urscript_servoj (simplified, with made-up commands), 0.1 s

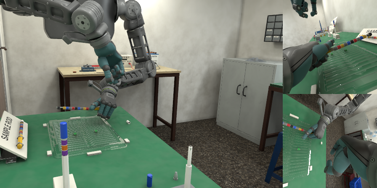R joints 93 23 -106 82 -56 58 74, 539 9 175, 37 18 -91, -78 59 -20, 12, tips 17 28 106, 17 66 107, 6 44 74, -10 40 66. L joints -2 22 -50 110 -31 -40 78, 428 -22 8, 33 -44 -84, -93 -1 -36, 0, tips 64 -96 80, 23 -47 56, 5 -45 53, -12 -43 47. Torso joints 387. Base. Camera 1255 -224 328, -88 40 -23, 41 91 3
right: servoj([1.6174, 0.4011, -1.8562, 1.4293, -0.9777, 1.0066, 1.2955])
right: rq_move(223)
right: set_thumb([0.017, 0.028, 0.106])
right: set_index([0.017, 0.066, 0.107])
right: set_middle([0.006, 0.044, 0.074])
right: set_ring([-0.010, 0.040, 0.066])
left: servoj([-0.0344, 0.3896, -0.8665, 1.9164, -0.5363, -0.7022, 1.3599])
left: rq_move(255)
left: set_thumb([0.064, -0.096, 0.080])
left: set_index([0.023, -0.047, 0.056])
left: set_middle([0.005, -0.045, 0.053])
left: set_ring([-0.012, -0.043, 0.047])
set_torso([0.387])
set_base([0.000, 0.000, 0.0000])

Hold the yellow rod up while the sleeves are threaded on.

right: servoj([1.6216, 0.3936, -1.8713, 1.4535, -0.9761, 0.9567, 1.4070])
right: set_middle([0.006, 0.043, 0.074])
left: servoj([0.0150, 0.4726, -0.8348, 1.9585, -0.3584, -0.6737, 1.3474])
left: set_index([0.023, -0.049, 0.055])
left: set_middle([0.005, -0.048, 0.052])
left: set_ring([-0.012, -0.045, 0.046])
